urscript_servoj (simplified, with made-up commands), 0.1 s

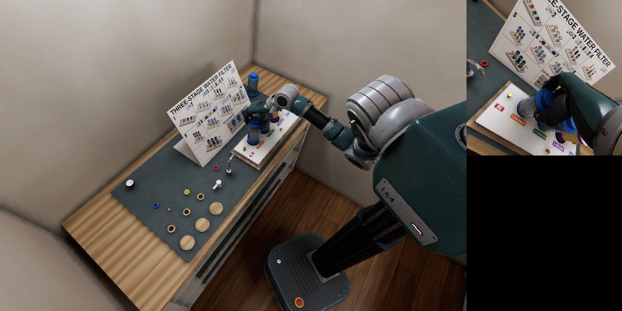R joints -29 3 71 113 34 -67 -7, 120 -560 166, 1 0 -100, 58 -81 1, 49, tips 16 17 124, 22 80 125, 4 81 125, -13 73 121, -28 88 109. Torso joints 897. Base. Camera 480 54 954, -22 -52 -82, -92 39 0
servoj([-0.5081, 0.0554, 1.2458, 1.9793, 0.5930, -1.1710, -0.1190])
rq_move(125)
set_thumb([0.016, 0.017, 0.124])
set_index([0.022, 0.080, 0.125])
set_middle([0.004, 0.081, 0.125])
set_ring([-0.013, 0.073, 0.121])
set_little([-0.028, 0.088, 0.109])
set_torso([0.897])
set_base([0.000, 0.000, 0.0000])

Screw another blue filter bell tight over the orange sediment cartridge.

servoj([-0.2893, -0.0222, 1.2613, 2.0389, 0.1175, -1.2865, 0.2678])
rq_move(164)
set_thumb([0.018, 0.057, 0.110])
set_index([0.020, 0.055, 0.120])
set_middle([0.004, 0.066, 0.121])
set_ring([-0.013, 0.069, 0.120])
set_little([-0.028, 0.086, 0.109])
set_torso([0.896])
set_base([0.000, 0.000, -0.0006])
